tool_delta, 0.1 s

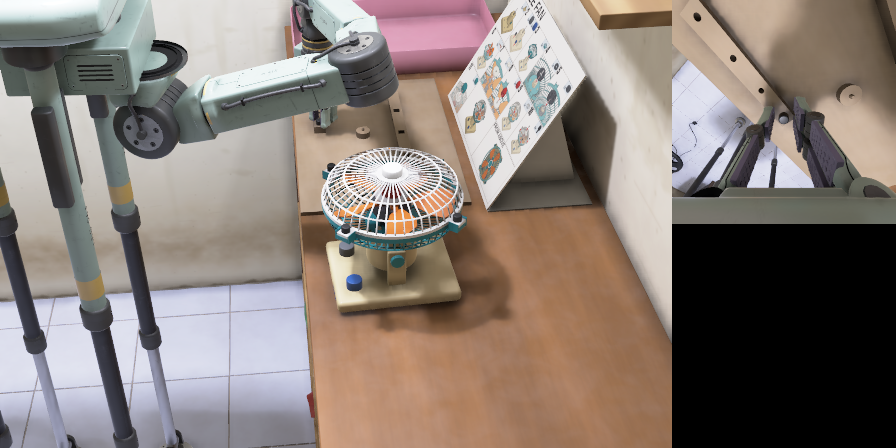R -61 1039 1789, 0 100 0, 83 0 -56, 24. Base. Camera 1084, -2 59 81, 100 3 0

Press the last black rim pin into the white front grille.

R500500500500500500476
